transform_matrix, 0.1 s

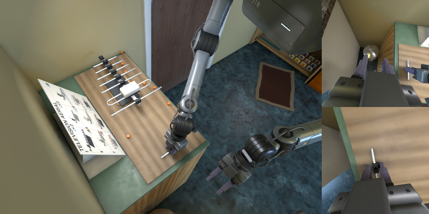R 418 83 37, 20 5 -98, 21 -98 0, 27. L 371 317 207, 63 11 -77, 17 -99 0, 44. Base. Camera 642 371 967, -25 -48 -84, -91 42 4
right matrix: 0.956 0.215 0.199 0.418 0.209 -0.977 0.046 0.083 0.204 -0.002 -0.979 0.037; gripper: 0.027
left matrix: 0.756 0.170 0.633 0.371 0.130 -0.986 0.109 0.317 0.642 -0.001 -0.767 0.207; gripper: 0.044
base: 0.000 0.000 0.000

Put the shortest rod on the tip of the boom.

right matrix: 0.956 0.215 0.200 0.418 0.209 -0.977 0.047 0.083 0.205 -0.003 -0.979 0.030
left matrix: 0.756 0.169 0.633 0.371 0.130 -0.986 0.109 0.317 0.642 0.000 -0.767 0.207
